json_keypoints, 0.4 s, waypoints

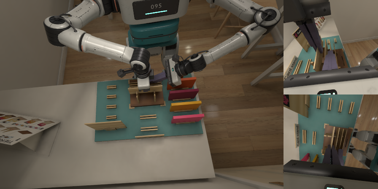R 434 -98 155, 0 1 -100, -100 6 0, 3. L 389 -78 138, -4 -86 -51, -100 5 -1, 0. Base. Camera 761 -97 888, -38 -3 -93, 12 99 -8
{"right": {"points": [433.0, -99.3, 274.6, 445.1, -98.8, 154.7, 422.1, -97.5, 154.6]}, "left": {"points": [393.9, 24.8, 199.2, 379.4, -77.7, 137.6, 399.4, -78.7, 137.9]}, "base": [0.0, 0.0, 0.000]}

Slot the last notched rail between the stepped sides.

{"right": {"points": [434.1, -99.3, 261.8, 444.1, -99.7, 141.8, 424.1, -98.5, 141.8]}, "left": {"points": [393.7, 24.6, 191.9, 378.3, -76.4, 128.3, 398.2, -77.5, 128.3]}, "base": [-0.1, 0.0, 0.000]}
